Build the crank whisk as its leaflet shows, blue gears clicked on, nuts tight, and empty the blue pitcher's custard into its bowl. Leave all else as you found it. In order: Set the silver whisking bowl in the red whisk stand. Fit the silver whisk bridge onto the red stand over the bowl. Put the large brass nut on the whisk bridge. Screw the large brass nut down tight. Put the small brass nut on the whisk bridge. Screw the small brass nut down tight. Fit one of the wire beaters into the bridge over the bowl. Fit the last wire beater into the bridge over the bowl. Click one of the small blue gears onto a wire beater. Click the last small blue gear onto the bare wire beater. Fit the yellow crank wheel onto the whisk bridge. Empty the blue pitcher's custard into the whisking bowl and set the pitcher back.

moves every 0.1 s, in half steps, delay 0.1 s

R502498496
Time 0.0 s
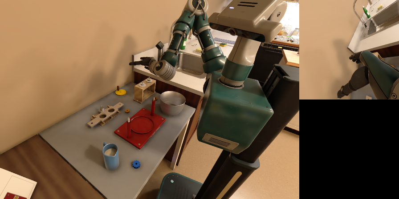C535 R494573438412520542545511589096t515488623i521606624m504606625r487607622l472604602e558509443

E491501
E468505
R501500498 E436509
E403514
E378517
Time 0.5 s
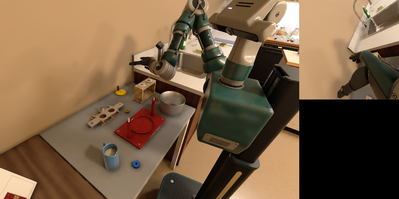C535 R494572438412521542545511589096t515488623i521606624m504606625r487607622l472604602e558509443

E365520
E365520
E380517
E407513
E442508
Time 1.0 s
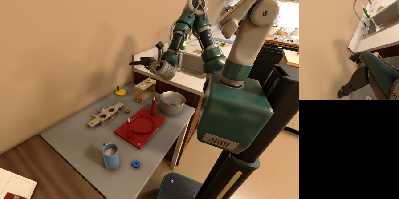C535 R494573438412521542545511589096t515488623i521606624m504606625r487607622l472604602e558509443

hold
hold
hold
hold
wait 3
R502490496e501492502
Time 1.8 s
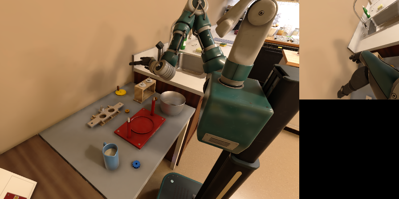C535 R494573438412521542545511589096t515488623i521606624m504606625r487607622l472604602e558509443

R502474496e501476502
R501458497e501462502
R501452497e504456502
R501452497e504456502
R502460496e497460502
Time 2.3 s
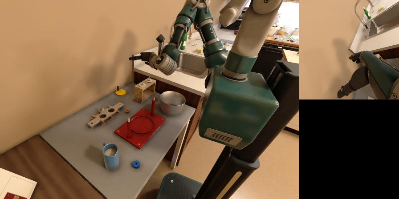C535 R494565438412520542545511589096t515488623i521606624m504606625r487607622l472604602e559502443

R502476496e494472502
R501492497
hold
hold
hold
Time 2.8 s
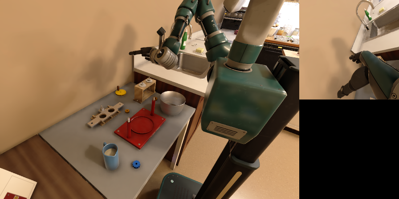C535 R494559438412521542545511589096t515488623i521606624m504606625r487607622l472604602e558496443

hold
B499501497
B496506485
B491514468
B486521451
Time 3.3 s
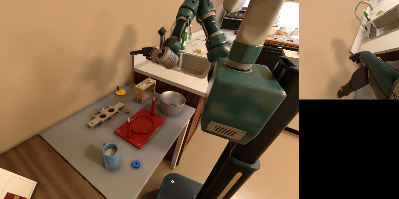C535 R497559439413521545548511587096t515488623i521606624m504606625r487607622l472604602e560496442

B483525440
B482528435
B483528435
B485525441
B488520452
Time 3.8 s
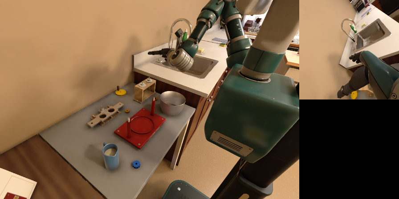C535 R523559440425520563566511574096t515488623i521606624m504606625r487607622l472604602e583496430

B491513468
B496506485
hold
hold
hold
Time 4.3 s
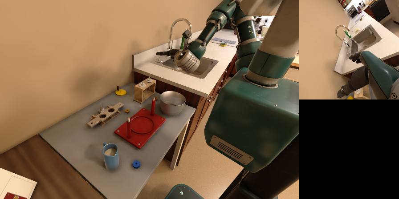C535 R531559440431521569572511568096t515488623i521606624m504606625r487607622l472604602e593496423

hold
hold
hold
hold
hold
E505500
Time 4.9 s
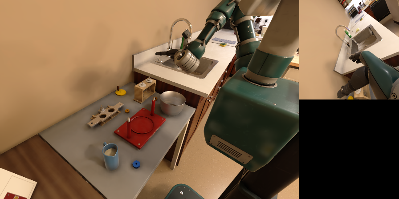C535 R531559440431521569572511569096t515488623i521606624m504606625r487607622l472604602e593496423

E522500
E541500
E549500
E537500
hold
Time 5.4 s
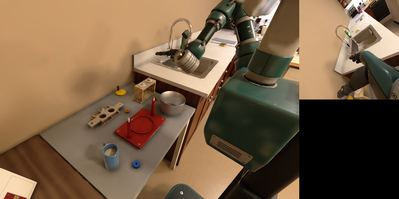C535 R531559440431521569572511569096t515488623i521606624m504606625r487607622l472604602e593496423

hold
hold
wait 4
R499500496498500501500
R496504495495500507500
R495510494492502512500
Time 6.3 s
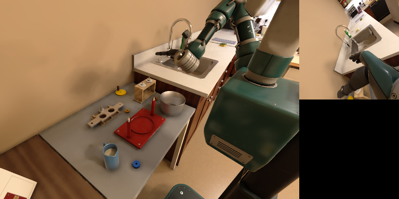C535 R531559440431521569572511569096t515488623i521606624m504606625r487607622l472604602e593496423

R492514494487504519500
R486518493483504526500
R485524492477506531500
R485528492472510538500e502540536
R485532492466514543500e504548539
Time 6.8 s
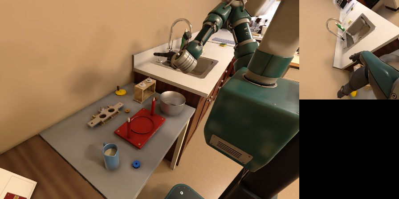C535 R528564439430516569570535562096t515488623i521606624m504606625r487607622l472604602e592501427

R486536493461520547500e506552540
R488540492459524551500e506558540
R488544492455530555500e508564540
R492546494452538557500e513568539
R493548495449544557500e519572537
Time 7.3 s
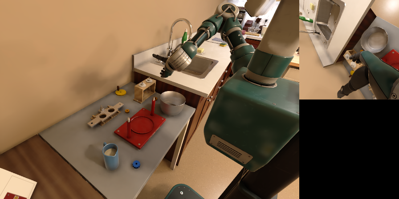C535 R525574438440512579551581527096t515488623i521606624m504606625r487607622l472604602e592515438

R496550495446552557500e523576536
R500550497445558556500e527578532
R504550499445566556500e534578527
R507550499445572553500e538578523
R508548501444578548500e543578519
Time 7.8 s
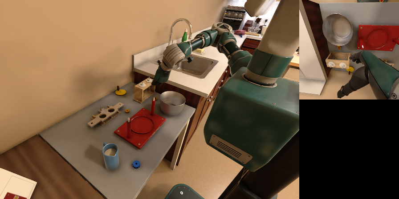C535 R526589438476532592498594467096t515488623i521606624m504606625r487607622l472604602e598536447

R511546504444582546500e547574512
R512544505446586541500e555568508
R515538508448588537500e552564502
R515534511451588532500
R516530515453588528500e553550494
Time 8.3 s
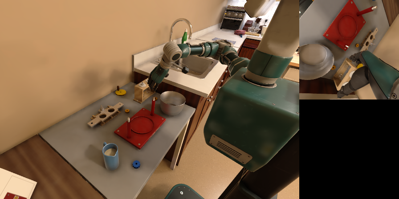C535 R530603439520573565429557458096t515488623i521606624m504606625r487607622l472604602e610555450

R516526521454588526500e555552490
R518522524457586524500e558544487
R519516528462582520500e555526487
R518512530463578516500e549522487
R518508532468572515500e545520485
